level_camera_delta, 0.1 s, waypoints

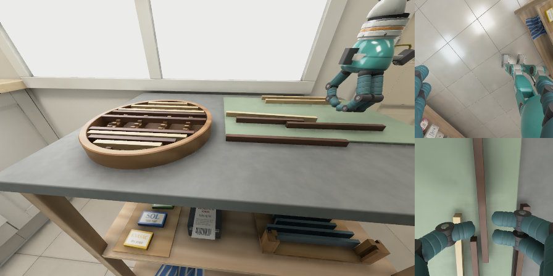R 339 129 342, 0 100 0, -8 0 -100, 18, tips 0 -18 130, 12 16 130, -12 16 130. L -433 -116 -230, 1 100 0, 69 -1 72, 126, tips 0 75 145, 12 -74 147, -12 -74 147. Base. Head -46 33. Camera 196, 0 54 84, 100 0 0

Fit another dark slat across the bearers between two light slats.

R512506502500501500501t500500500i500500500m500500500 L499500500500500500500 B500500500 E500500
